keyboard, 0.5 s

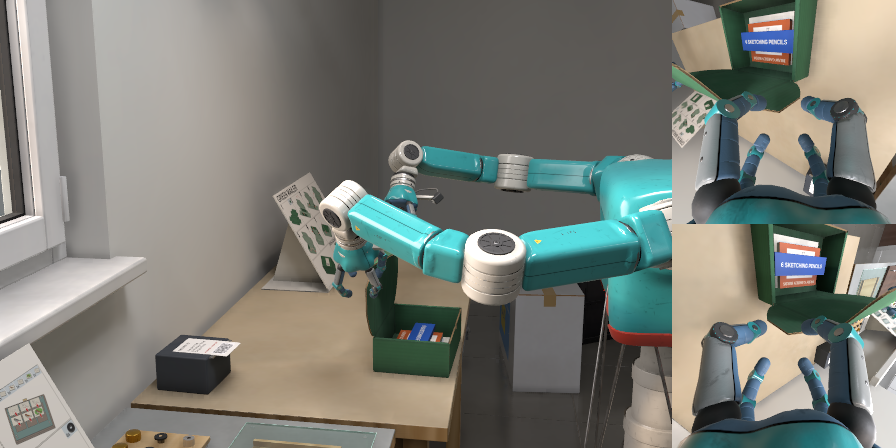R 139 447 1910, -14 81 -58, -82 -41 -39, 53, tips 0 -33 123, 34 0 123, 0 33 123, -33 0 123. L 46 449 1542, 16 81 56, 55 40 -73, 54, tips 0 33 123, 34 0 123, 0 -34 123, -34 0 123. Base. Camera 1410, 0 21 98, 100 1 0

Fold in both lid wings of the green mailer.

R> a2 f18 s13 e1 x10 thumb 0 5 0 index -5 0 0 middle 0 -5 0 ring 4 0 0 L> d3 f18 w14 e1 x9 thumb 0 -4 0 index -5 0 1 middle 0 5 0 ring 6 0 0
